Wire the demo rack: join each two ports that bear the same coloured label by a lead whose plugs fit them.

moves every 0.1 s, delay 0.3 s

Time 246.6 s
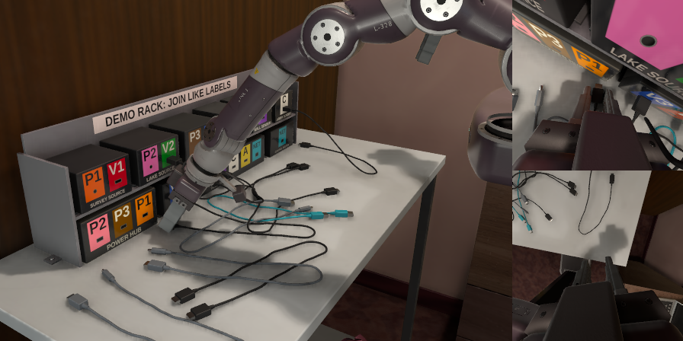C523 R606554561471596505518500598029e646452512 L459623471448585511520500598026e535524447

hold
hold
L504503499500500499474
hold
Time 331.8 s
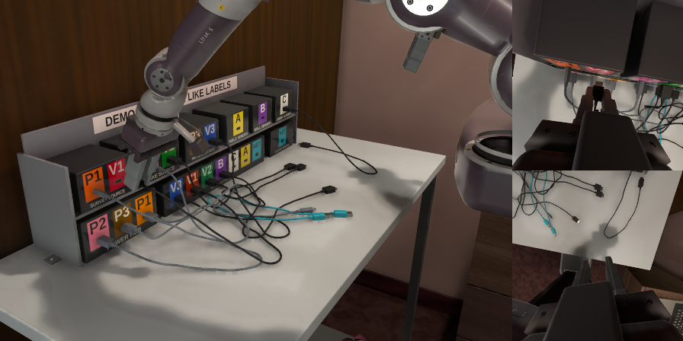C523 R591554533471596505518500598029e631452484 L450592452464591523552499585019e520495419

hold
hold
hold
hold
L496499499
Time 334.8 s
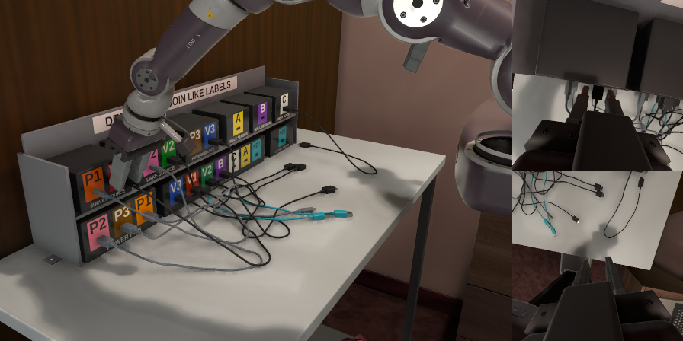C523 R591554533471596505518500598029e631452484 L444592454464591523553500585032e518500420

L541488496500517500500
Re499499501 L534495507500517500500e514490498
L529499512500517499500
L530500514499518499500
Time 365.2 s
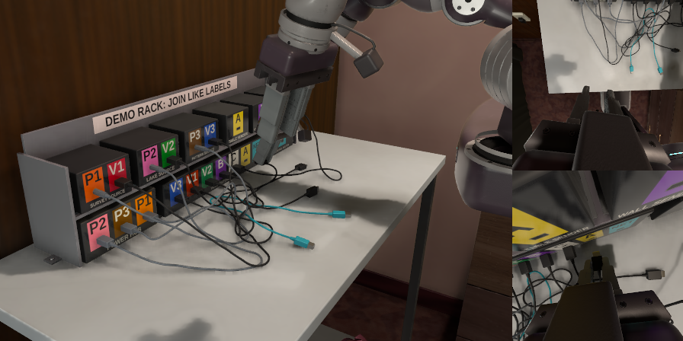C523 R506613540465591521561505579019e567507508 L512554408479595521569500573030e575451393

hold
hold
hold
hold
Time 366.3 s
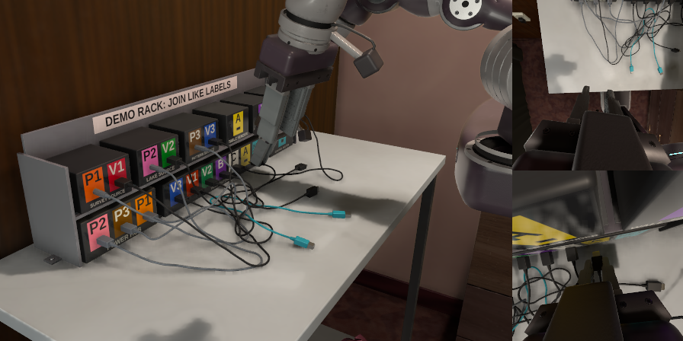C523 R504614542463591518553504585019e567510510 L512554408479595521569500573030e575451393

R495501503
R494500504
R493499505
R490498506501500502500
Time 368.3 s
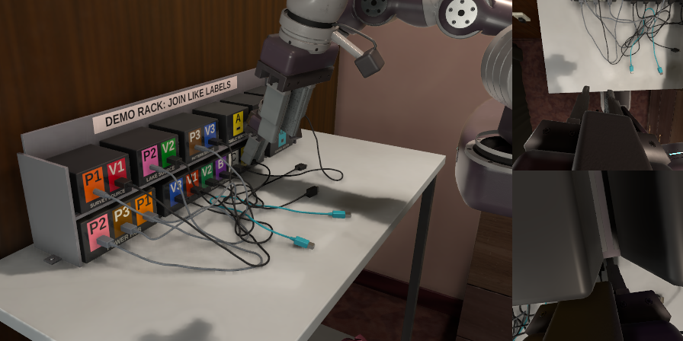C523 R499615546463591518552504585032e566516511 L512554408479595521569500573030e575451393

R515484492499508498500
R515485493497515495503
R517489492495521493500
R519493493494527492500
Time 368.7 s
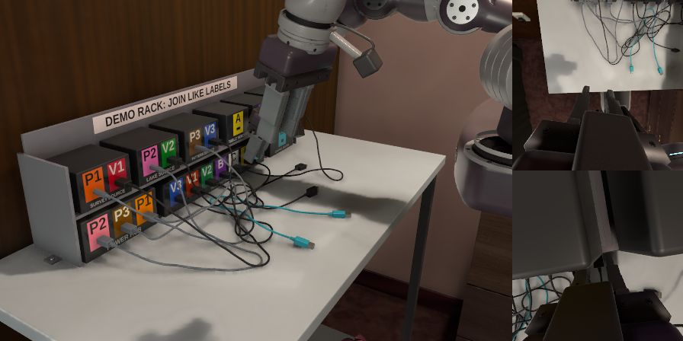C523 R501613545464591518553504585032e567511510 L512554408479596521569500573030e575451393

R522496496494530493500
R524497499494530495500
R525499504496530497500
R524500509498530498500
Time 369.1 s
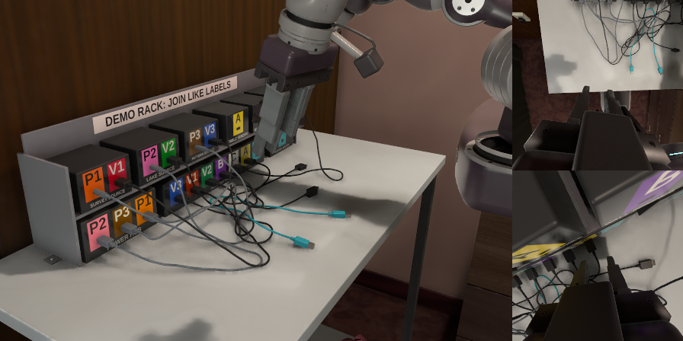C523 R508608542475595520573504569035e567505507 L512554408479595521569500573030e575451393

R521502513500530498500
R520504515503530499500
R519506514506530499500
R518507512507530498500
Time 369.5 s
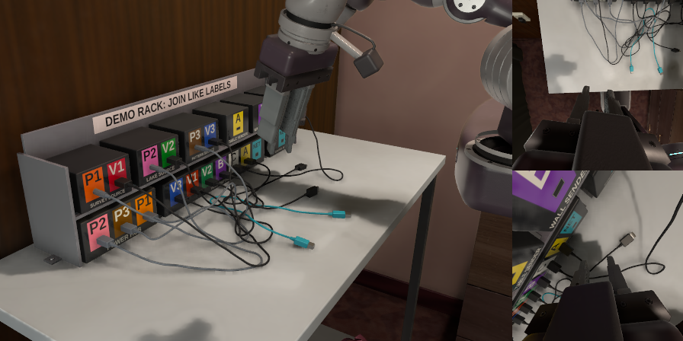C523 R519607543492597521597503523035e568503508 L512554408479595521569500573030e575451393

R517509510508529496500
R516510509509527495500
R512508508509523496500
R509507505507517496500
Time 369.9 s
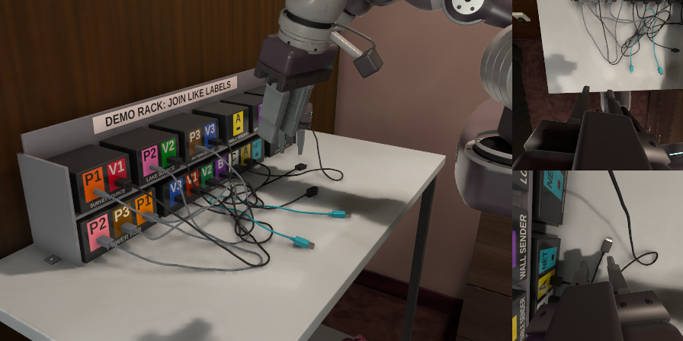C523 R527610550506596528597501477035e568507510 L512554408479595521569500573030e575451393

R506504502504509497500
R503501501502503499500
R502500500500501500500
hold
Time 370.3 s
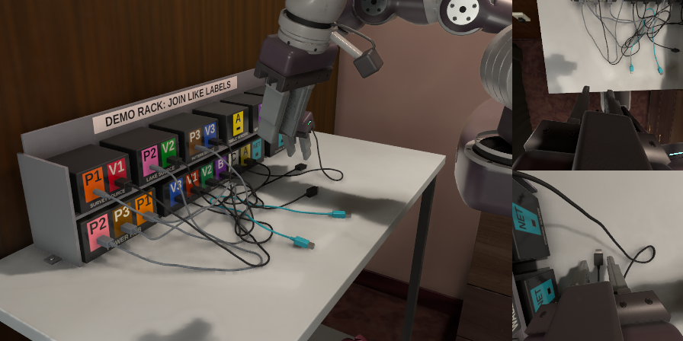C523 R532614553521592534585500447035e565516509 L512554408479595521569500573030e575451393

hold
hold
R501505501
R501511501
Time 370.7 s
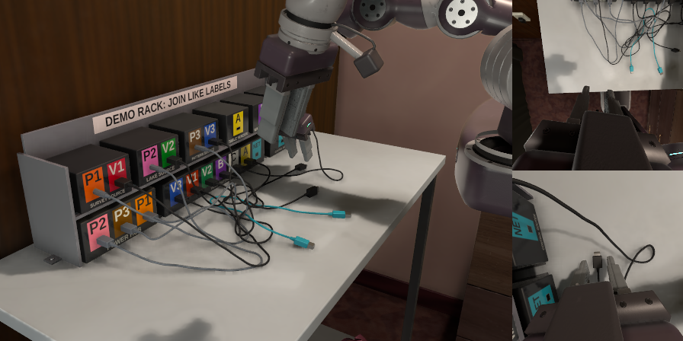C523 R533615553525591534581499442035e565518509 L512554408479595521569500573030e575451393

R501513501
R501513500
R501510500
R501506499500500501500
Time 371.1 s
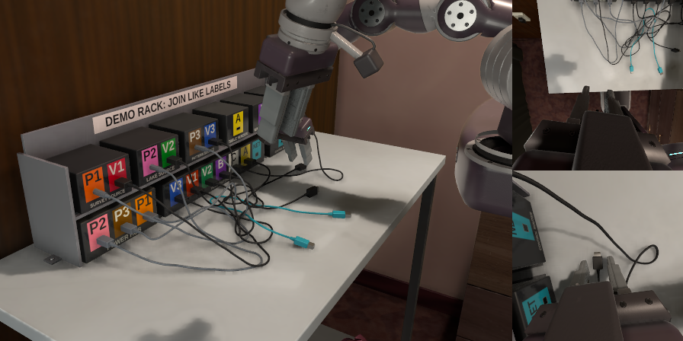C523 R533618554525591534581499442035e565520510 L512554408479595521569500573030e575451393

R501502499
R501500500
R501500500
hold
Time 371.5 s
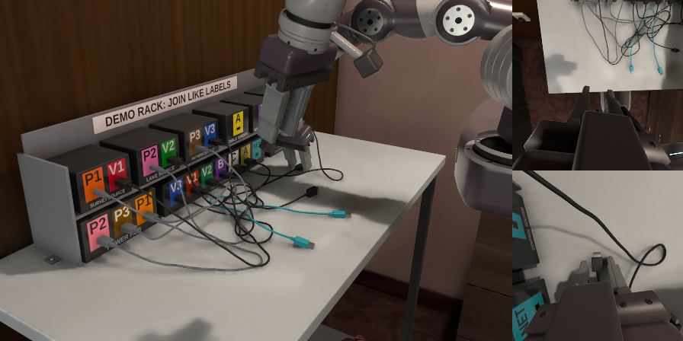C523 R533622554525591534581500442035e565525510 L512554408479595521569500573030e575451393

R501500500500500500465
hold
hold
hold
hold
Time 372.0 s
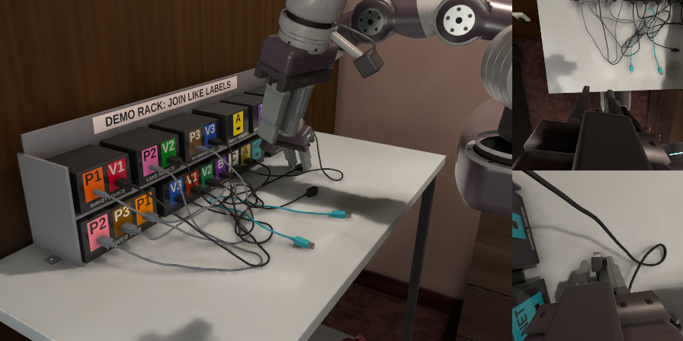C523 R533622554524591534581500442020e565525510 L512554408479595521569500573030e575451393

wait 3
R501494499
R501486499500499500500
R497477497500493500500
R494473492500485500500
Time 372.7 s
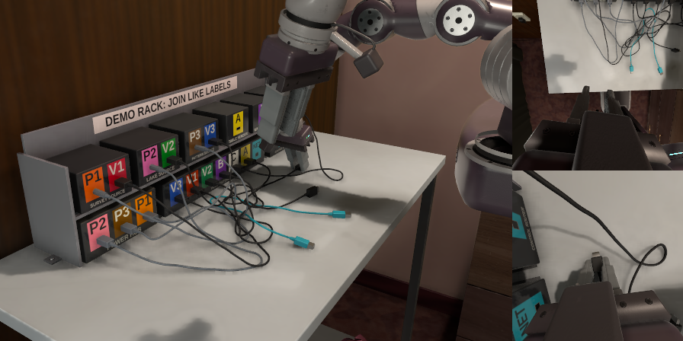C523 R533622554524591534581500442019e565525510 L512554408479595521569500573030e575451393

R489474487500478500500
R484478483500473500500
R483480482500471500500
R483479482500471500500
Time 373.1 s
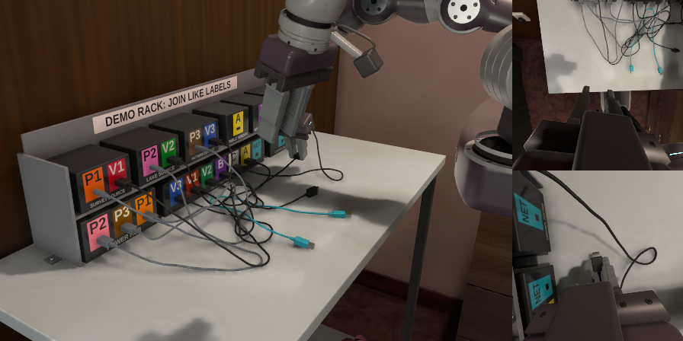C523 R531614552520591537588500452019e565515508 L512554408479595521569500573030e575451393

R483478483499471500500
R484477483499471500500
R485477483500471500500
R484478483500471500500
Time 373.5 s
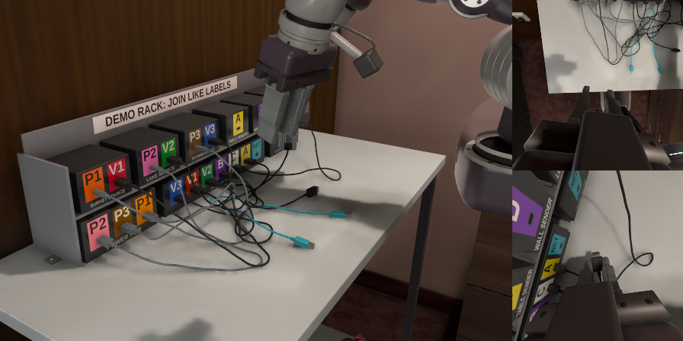C523 R523605544502590543600500494019e566502502 L512554408479596521569500573030e575451393

R481478484499471500500
R479480486499472500500
R482488492499477500500
R484495498500483501500
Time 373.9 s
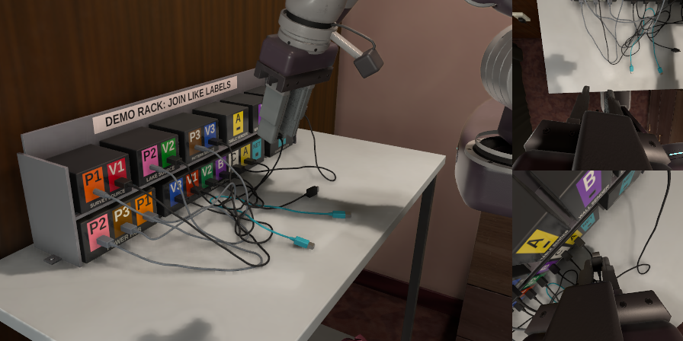C523 R516595537484590540592500539019e569492497 L512554408479595521569500573030e575451393

R485499501500485501500
R486499501500485500500
R487501502500484500500
R489504503500485501500
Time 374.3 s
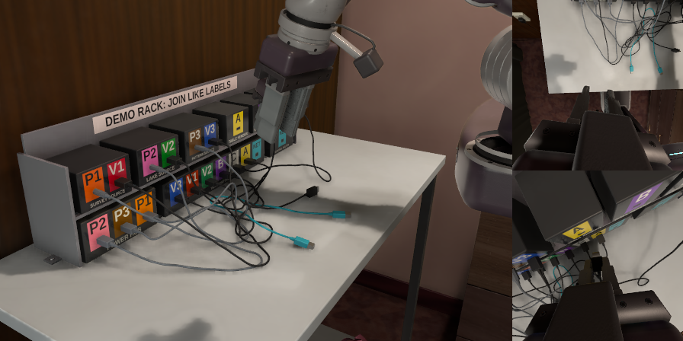C523 R507590533471591531573500568019e571489497 L512554408479595521569500573030e575451393

R494503503500490501500
R498500501500496500500
hold
hold
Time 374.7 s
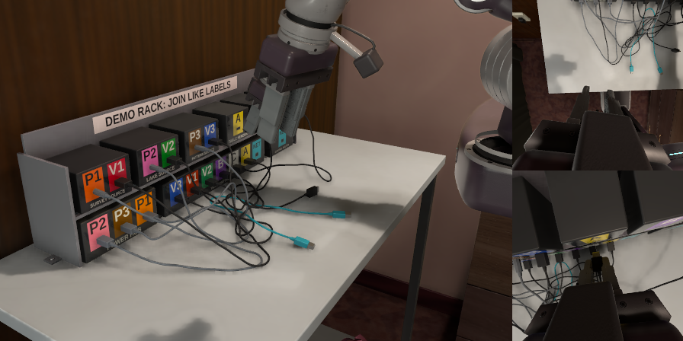C523 R501591534465591524556500583019e569492500 L512554408479595521569500573030e575451393

R502499500
hold
hold
hold
hold
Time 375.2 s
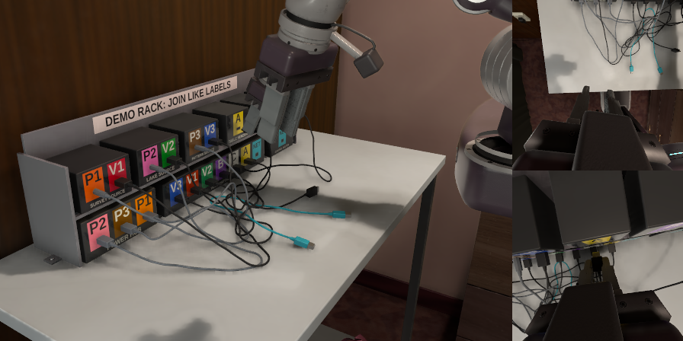C523 R500591534464591523553500585019e569493501 L512554408479595521569500573030e575451393

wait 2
R498499504
R496499509499499500500
R495499509
R496501506
R496501504
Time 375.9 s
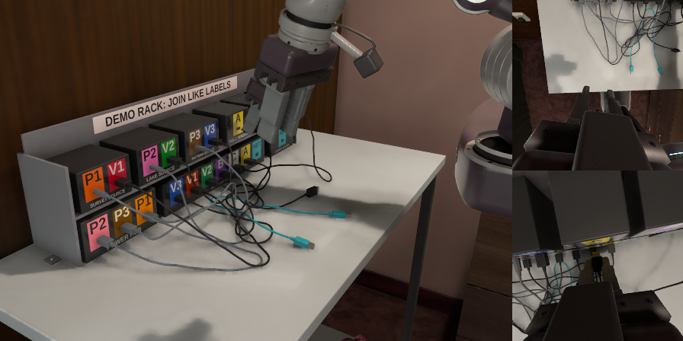C523 R500591534464591523553500585019e569494501 L512554408479595521569500573030e575451393

R496501503
R495500503501500501500
R493499505
R489499507501500502500
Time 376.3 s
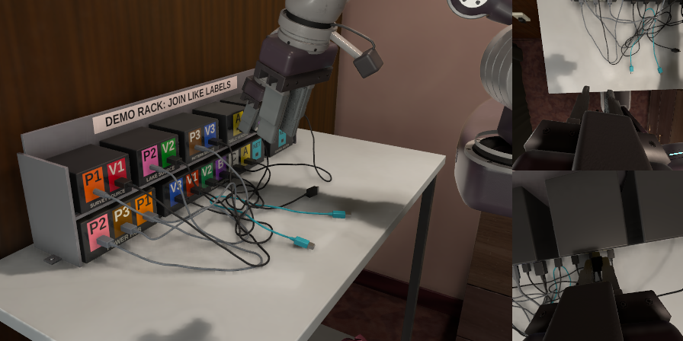C523 R497592538464591521552500585019e568497503 L512554408479595521569500573030e575451393

R488499508
R490498506
R492498505
R497498502501500502500
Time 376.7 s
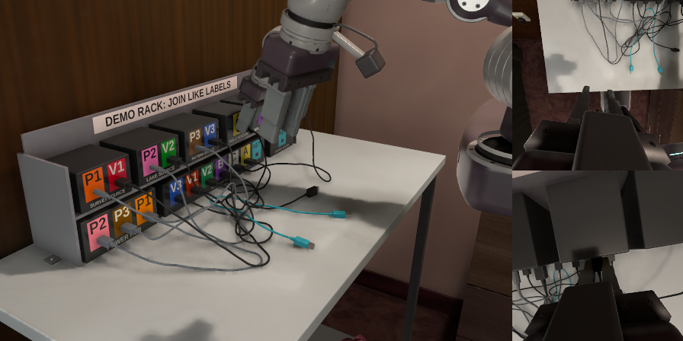C523 R495592539465591522552500585019e567500504 L512554408478595521569500573030e574451393

R503498499
R504498498500500501500
hold
hold
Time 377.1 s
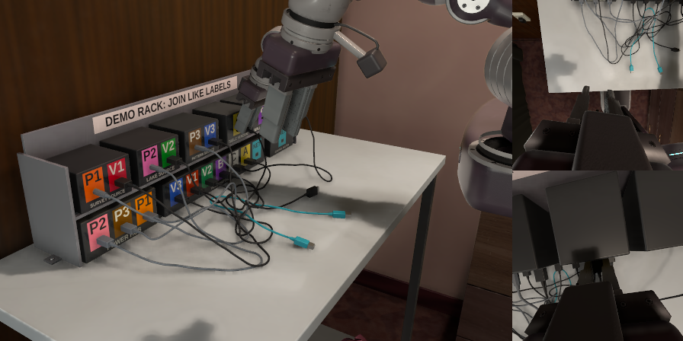C523 R495592539465591522552500585019e567500504 L512554407478595521569500573030e574451393

R503498498500500499513
hold
R502498498500500500500
hold
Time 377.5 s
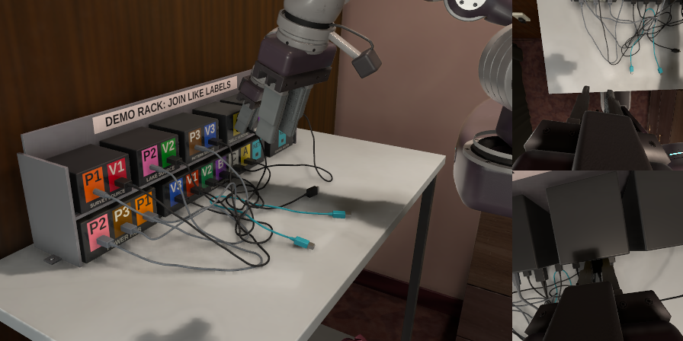C523 R495592539464590522552500585019e568498504 L511554408479596521569500573030e575451393

R502498500
R505492498
R511485494500501500500
R521481488500508499500
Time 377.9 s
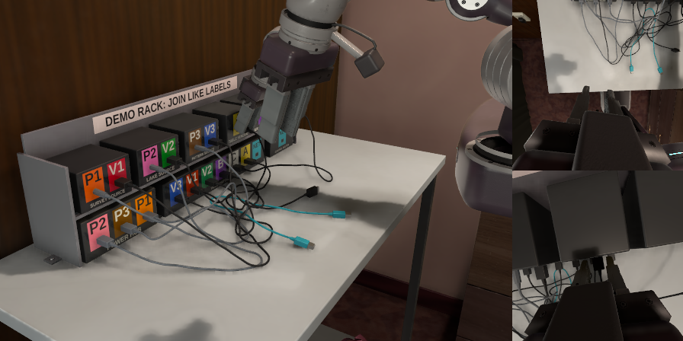C523 R495592538464591522552500585032e568498503 L512554408479595521569500573030e575451393

R528482484499515499503
R526488484499517499500
R520495486499516498500
R517498488499515498500
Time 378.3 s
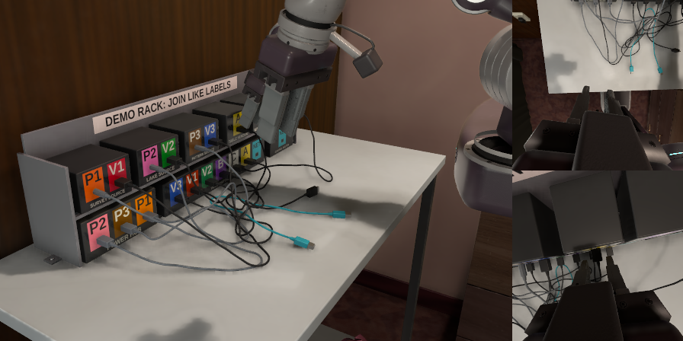C523 R500586536466591524557500582032e571491501 L512554408479596521569500573030e575451393

R517499486498516498500
R523498480498522498500
R528498473498528498500
R531499470497530498500
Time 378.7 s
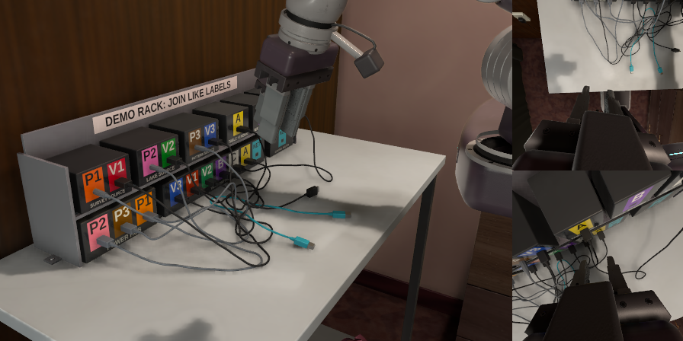C523 R509583530473592530575500566035e573484495 L512554408479595521569500573030e574451393

R531500469496530498500
R530501469496531499500
R530501468497531499500
R530501468497531499500
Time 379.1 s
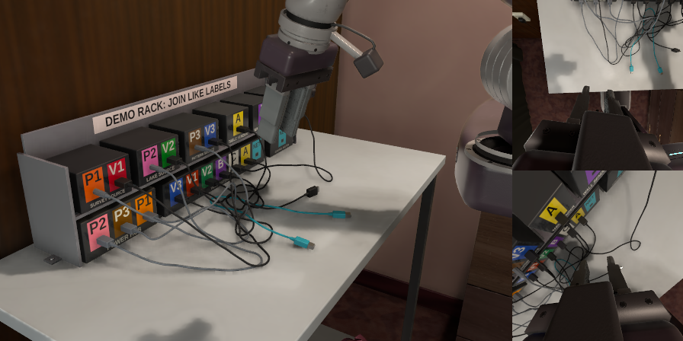C523 R519583521486593533592500538035e575480488 L512554408479595521569500573030e575451393

R530503468496531500500e500492488 Le500501500
R529508468496530501500
R528515469496530501500
R524524474497531501500
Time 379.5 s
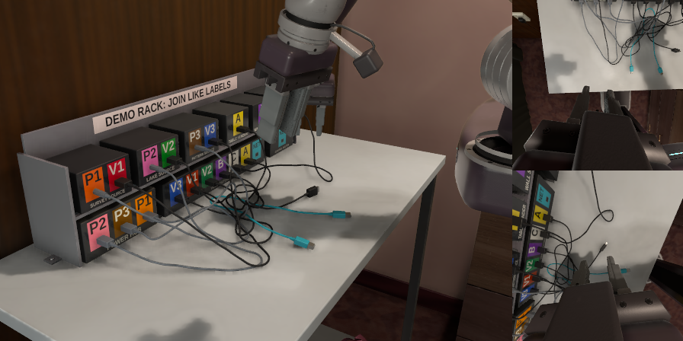C523 R533584505504595531599500486035e576477481 L512554408479596521569500573030e574451393

R519531479497531502500
R513535485497531502500
R510538490497530502500
R508538493498530503500
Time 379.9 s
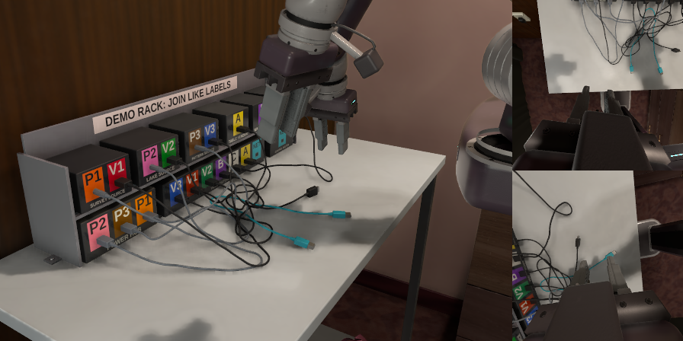C523 R545590492514597522582501443035e575477477 L512554408479595521569500573030e574451393

R505534494498529504500
R504525495499525504500
R503516496500519503500
R502508498499510502500
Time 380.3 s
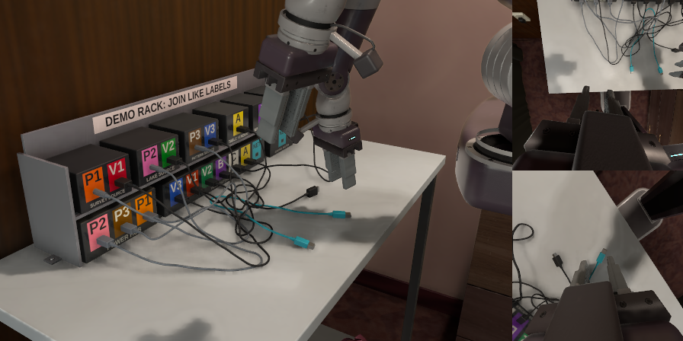C523 R549607487519598510547500412035e568488479 L512554408479595521569500573030e575451393

R502503499499503501500
hold
hold
hold
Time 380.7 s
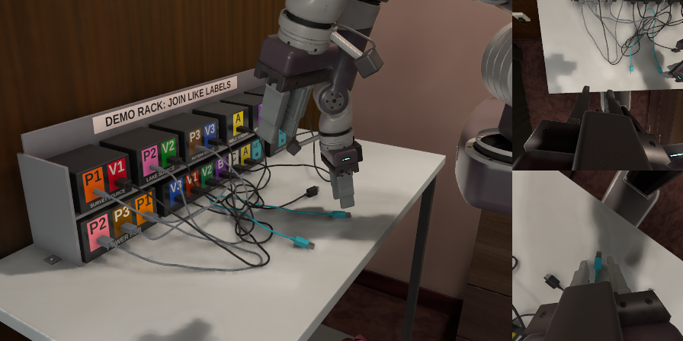C523 R550616485517598504520500402035e565494481 L512554408479595521569500573030e575451393

R496506500500499500500
R491513500
R494515500500499500500
R499513500
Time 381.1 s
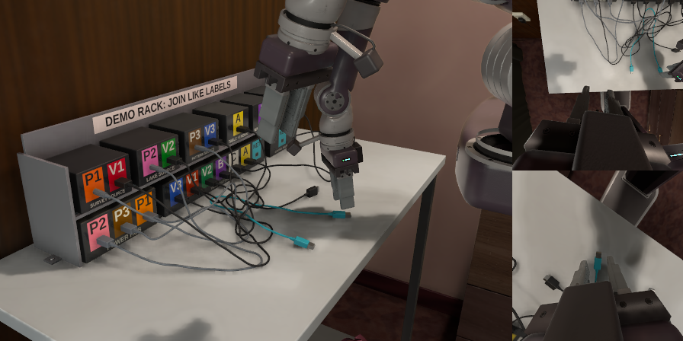C523 R550616485517599503519500402035e565494481 L512554408479595521569500573030e575451393

R501509500
R502506500
R501503500
hold
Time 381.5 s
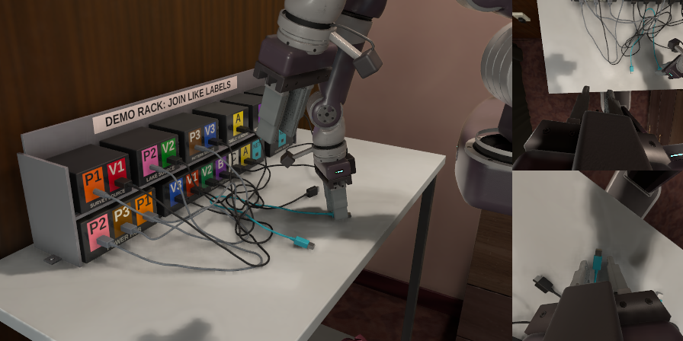C523 R547622485517598503520500402035e563501481 L511554408479595521569500573030e575451393

R501501501
hold
R501501500500500500465
hold
hold
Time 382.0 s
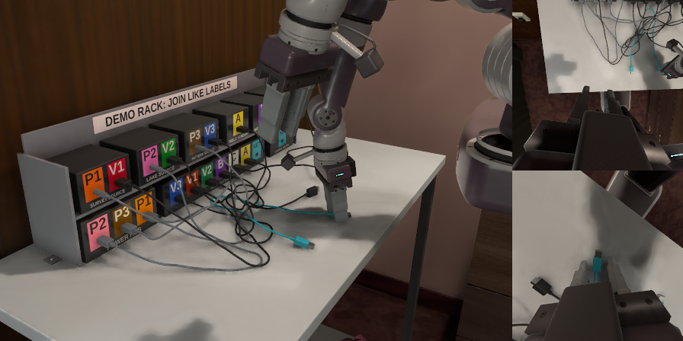C523 R547624485517599504520500402035e562502481 L512554408479595521569500573030e574451393

hold
hold
hold
hold
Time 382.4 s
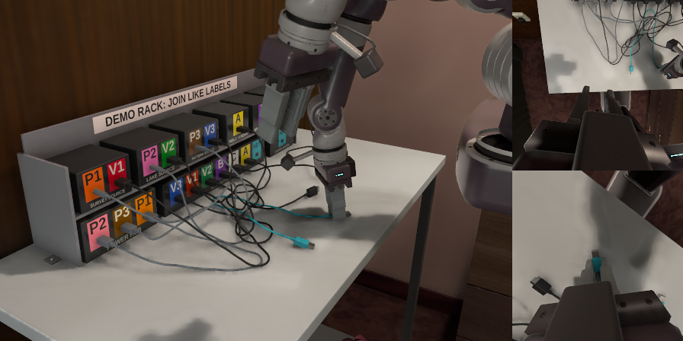C523 R547624485517599504521500402015e562502480 L512554408479595521569500573030e574451393

hold
R502494502
R505486505500499500500
R513477518500494500500
R523473532500488500500
R527477543500482500500
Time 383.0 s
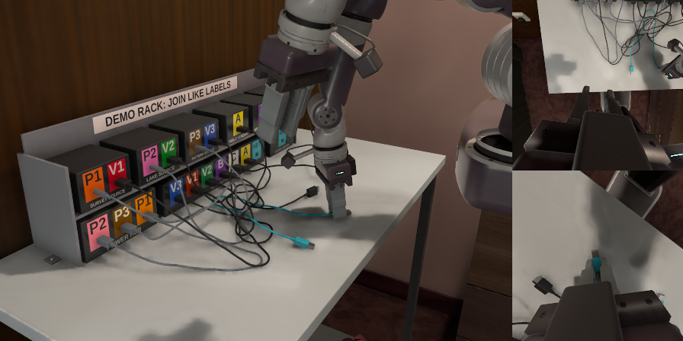C523 R547623485517598504521500402014e563501481 L512554408479595521569500573030e575451393

R528484549500478499500
R526490552500477499500
R523493553501476499500
R521496553501476500500
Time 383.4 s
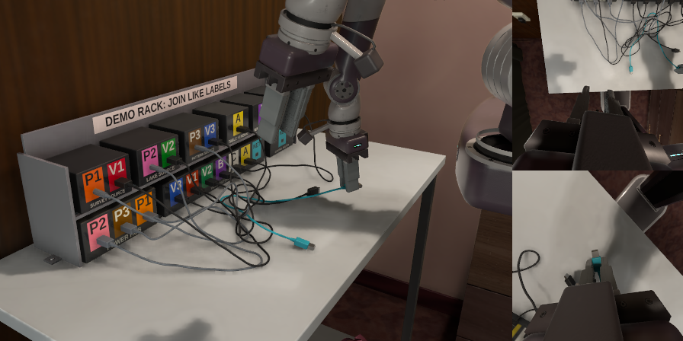C523 R556612501515599507541500409014e569491489 L512554408479595521569499573030e575451393

R519498554501476500500
R518501555501476500500
R517506554501476500500
R516516549501476500500
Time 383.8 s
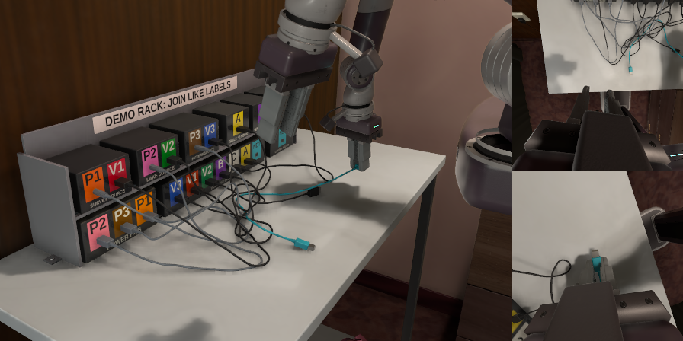C523 R566610524512599511571500429014e577487505 L512554408479595521569500573030e574451393

R513525542501477500500
R508523526501480500500
R503517511501485500500
R500510503501491500500
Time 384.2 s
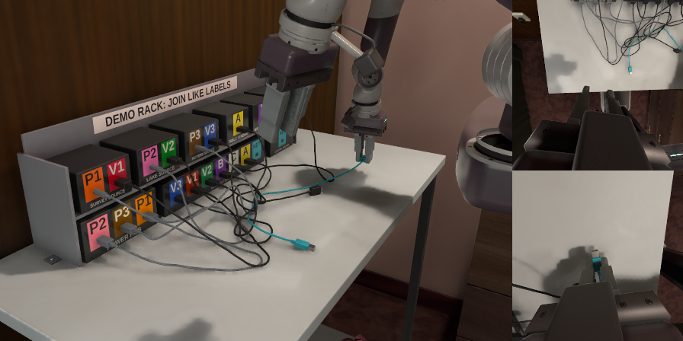C523 R573615546507599515591500459014e585491520 L512554408479595521569500573030e575451393

R500506500
R500503500
R501501500500500500518
hold
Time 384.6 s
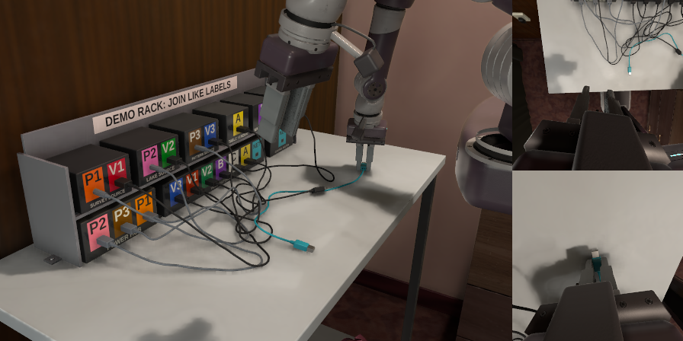C523 R574622551504599517597500476014e586499526 L512554408479595521569500573030e575451393

R501500499
hold
hold
R501498499
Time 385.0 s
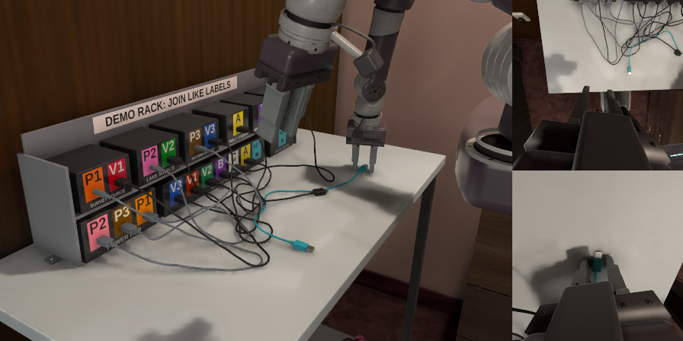C523 R574623552504598517597500477032e586500526 L512554408479595521569500573030e575451393

R501497499
R501496500
R501494500501501500500
R501492500506502498500
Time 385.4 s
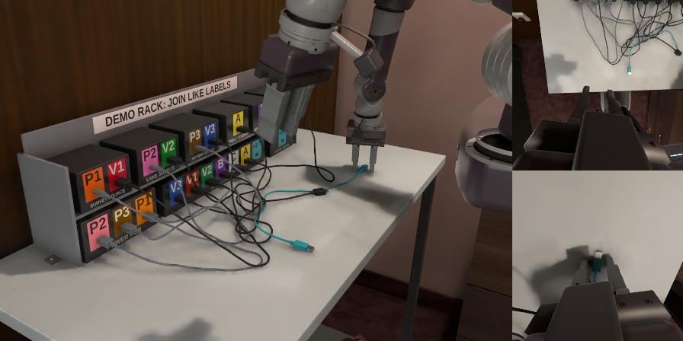C523 R574623551504599517597500477032e586500526 L512554408479595521569500573030e575451393

R501490500513503496500e497498478 Le500499500
R501489500519504495500
R501489500523505493500
R500489500524505492500
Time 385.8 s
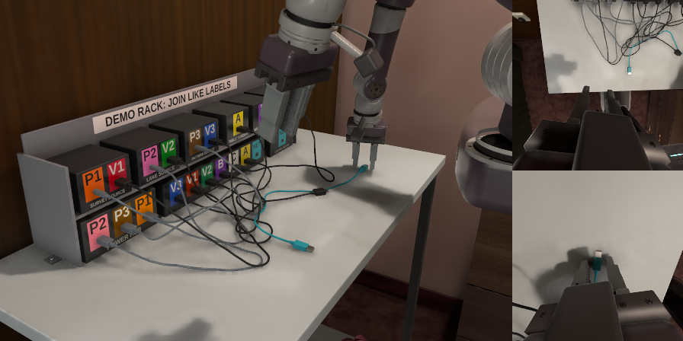C523 R574621552507597523597499475032e586499524 L512554408479596520569500573030e575451393

R500489501524505492500
R501490501521505493500
R501491501516504494500
R501494500509502496500
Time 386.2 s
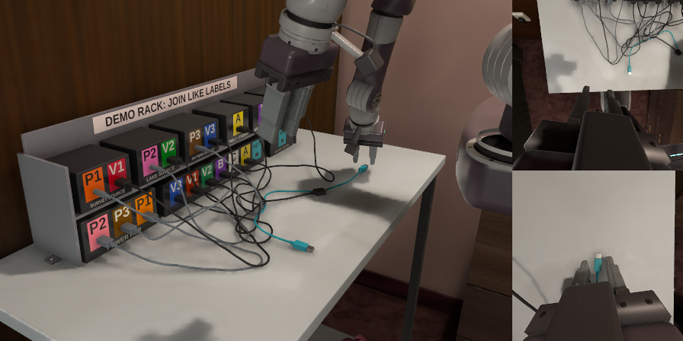C523 R574617552517585549595499469032e583502510 L512554408479595521569500573030e575451393

hold
R502499500500500500500
hold
R501500500
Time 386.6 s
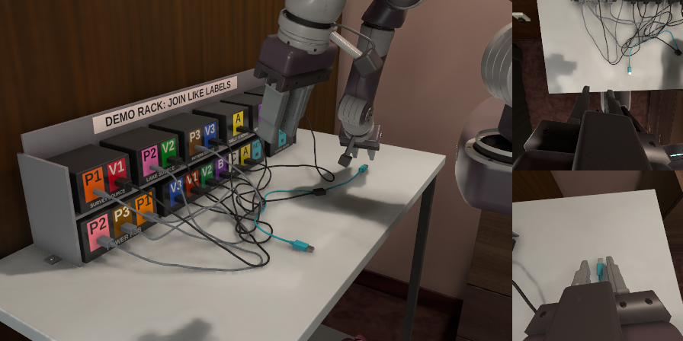C523 R574613552527570567593500463032e578507503 L512554408479595521569500573030e574451393

R501502499500504500500
R501503499500509500500
R501503499500511500500
R502504499499510500500
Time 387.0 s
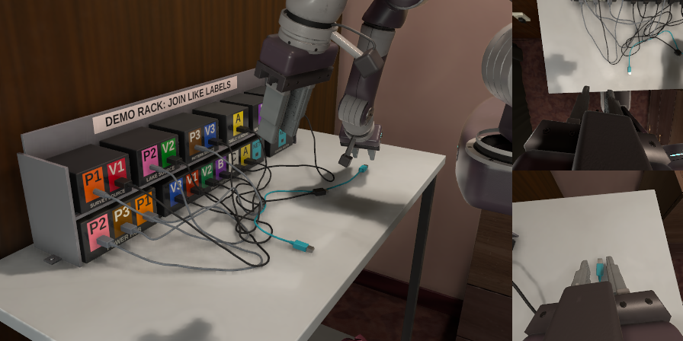C523 R574613552527569567593500462032e578507503 L512554408479595521569500573030e575451393

R501507500500506501500
R501512500
R501512499500500500500
R501510499
